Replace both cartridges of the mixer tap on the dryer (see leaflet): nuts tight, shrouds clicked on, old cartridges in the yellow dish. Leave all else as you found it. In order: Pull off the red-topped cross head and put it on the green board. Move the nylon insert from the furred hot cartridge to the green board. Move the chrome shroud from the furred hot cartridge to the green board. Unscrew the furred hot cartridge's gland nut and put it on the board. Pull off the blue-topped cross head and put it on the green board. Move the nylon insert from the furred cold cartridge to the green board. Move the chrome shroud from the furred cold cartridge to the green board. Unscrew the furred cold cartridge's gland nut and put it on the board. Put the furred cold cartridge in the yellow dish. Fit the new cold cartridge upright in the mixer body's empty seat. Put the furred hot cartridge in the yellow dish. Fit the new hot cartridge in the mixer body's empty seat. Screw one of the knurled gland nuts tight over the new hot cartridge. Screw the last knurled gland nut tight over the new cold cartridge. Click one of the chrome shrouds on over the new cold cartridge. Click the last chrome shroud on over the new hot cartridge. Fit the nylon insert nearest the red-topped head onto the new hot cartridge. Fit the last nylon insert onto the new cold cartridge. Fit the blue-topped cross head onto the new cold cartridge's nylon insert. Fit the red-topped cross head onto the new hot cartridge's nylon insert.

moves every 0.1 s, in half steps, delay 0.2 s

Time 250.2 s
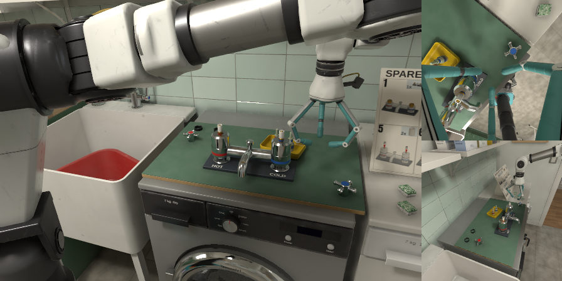C529 R567610414500600500477500403046t500470667i525514667m474515667e544509331

R534578470500486498500
R517566485500490498500e511536515
R504538496e509526515
R498516500e505518508
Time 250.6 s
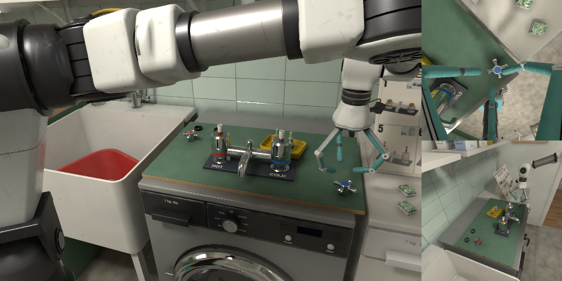C529 R577625406500600500489500401046t500470667i525514667m474515667e545515331

hold
R496498500
hold
hold
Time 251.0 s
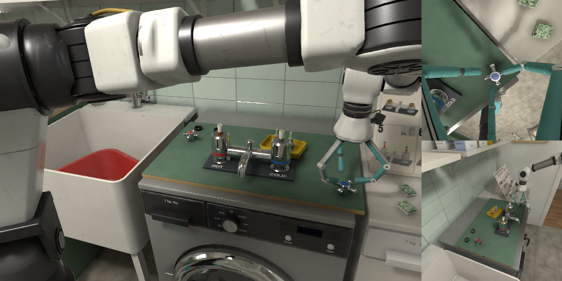C529 R577628406500600500491500400046t500470667i525514667m474515667e545516331

hold
R498496502
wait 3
R496512502500496500500
R494526504500492500500
R496538504500492500500
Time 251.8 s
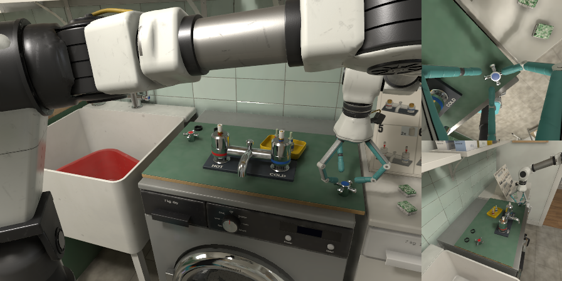C529 R577628406500600500491500400046t500470667i525514667m474515667e545516331

R496540502
R496536496
R496528494
R498514494
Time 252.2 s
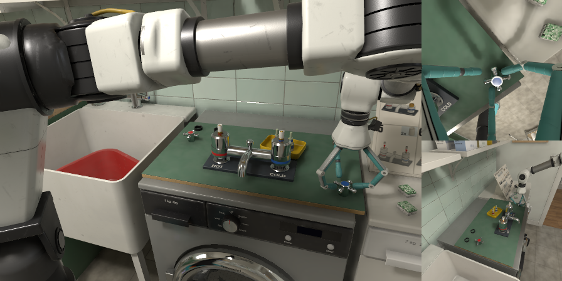C529 R577635407500600500495500400046t500470667i525514667m474515667e546519334

hold
hold
R496498500
hold
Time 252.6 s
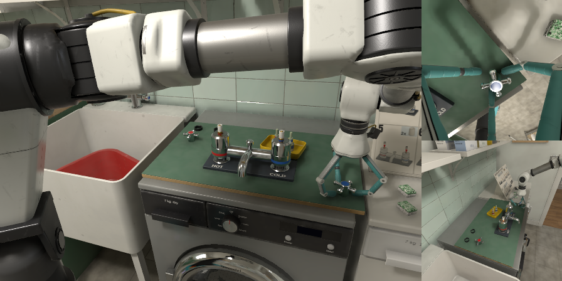C529 R577638406500600500495500400046t500470667i525514667m474515667e546519334

Rt500502500i498499500m502499500
R496498496t500505500i496498500m504498500
R497496490
Rt500505500i496498500m504498500
Rt500505500i496498500m504497500
